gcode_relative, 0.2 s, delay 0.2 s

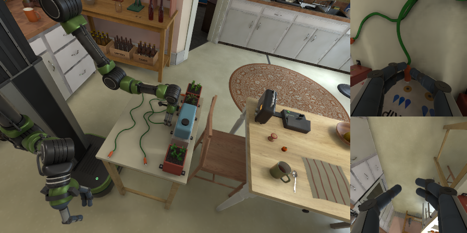R 462 -409 192, 36 -17 -92, -12 96 -23, 29, tips 0 -23 146, 12 22 147, -12 22 147. L 621 155 50, -1 -38 -93, 7 92 -38, 6, tips 0 10 144, 12 -12 146, -12 -14 147. Base. Camera 723 -452 877, -7 63 -77, 96 25 12

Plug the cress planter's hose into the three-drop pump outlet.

T2 G91 G1 X1.5 Y0.1 Z-0.3 A-0.1 B-0.2 C0.0 S0.0
